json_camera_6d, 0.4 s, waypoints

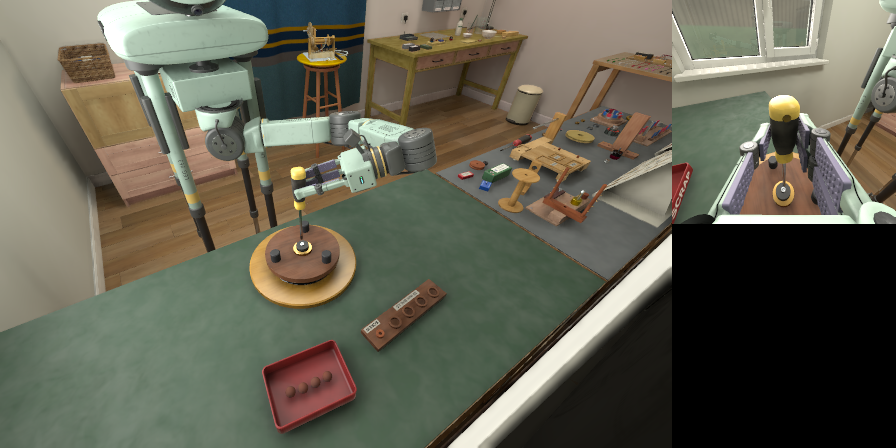R -68 -80 642, -95 29 11, -11 -67 74, 32. Base. Camera 619, 2 -74 -67
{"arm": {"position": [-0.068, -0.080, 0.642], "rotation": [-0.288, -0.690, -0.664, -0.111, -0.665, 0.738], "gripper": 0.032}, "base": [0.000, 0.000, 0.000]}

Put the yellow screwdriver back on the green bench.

{"arm": {"position": [-0.092, -0.075, 0.611], "rotation": [-0.323, -0.450, -0.832, -0.177, -0.835, 0.521], "gripper": 0.000}, "base": [0.000, 0.000, 0.000]}
